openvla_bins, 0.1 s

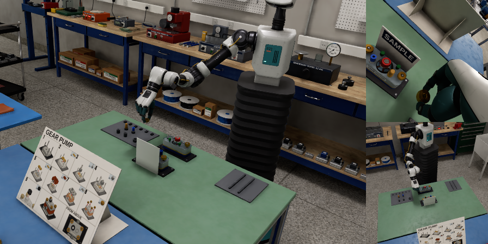R -177 -14 1683, -9 90 43, -51 33 -80, 12, tips 16 27 124, 16 63 125, 6 45 62, -10 43 56, -22 42 51. Base. Camera 905, 9 -90 -43

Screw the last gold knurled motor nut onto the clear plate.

129 127 129 128 128 128 0 128 128 128 128 128 128 128 128 128 128 128 128 128 128 128 128 128 128
